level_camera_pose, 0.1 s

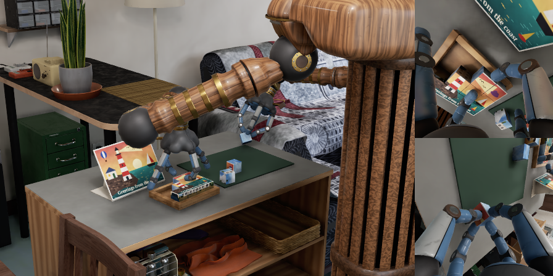R 168 785 2342, -45 76 -46, -89 -39 23, 16, tips 0 -19 175, 27 0 179, 0 17 175, -27 -1 179. L -92 807 1917, 0 100 0, -71 0 70, 46, tips 0 33 163, 134 0 167, 0 -33 164, -131 0 169. Base. Camera 857, 0 33 95, 100 0 0
R542696836455576454411461523016t500500500i500500500m500500500r500500500 L477702729500600500429500570046t500500500i500500500m500500500r500500500 B500500500

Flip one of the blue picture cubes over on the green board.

R542696836454576453418484555015t500501499i486500494m500498499r514500494 L477701729500600500429500570047i510500491m500500499r487500490
